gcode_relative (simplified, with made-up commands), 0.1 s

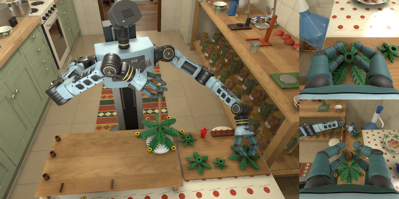R 477 81 422, 16 81 -56, 98 -20 0, 16, tips 19 -16 131, 19 16 131, -19 17 131, -19 -17 131. L 653 476 61, 80 -17 -57, -20 -98 0, 23, tips 19 19 131, 19 -20 131, -19 -21 131, -19 20 131. Base. Camera 1089 -117 948, -72 18 -67, 26 97 -2

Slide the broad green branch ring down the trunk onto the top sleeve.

T1 G91 G1 X0.4 Y0.1 Z-23.4 A0.0 B0.0 C0.0 S16.4
T2 G91 G1 X0.0 Y0.0 Z0.0 A0.0 B0.0 C0.0 S15.4
T2 M100 (thumb) 0.0 -2.6 -1.0
T2 M100 (index) 0.0 1.8 -1.0
T2 M100 (middle) 0.0 2.5 -1.0
T2 M100 (ring) 0.0 -2.2 -1.0
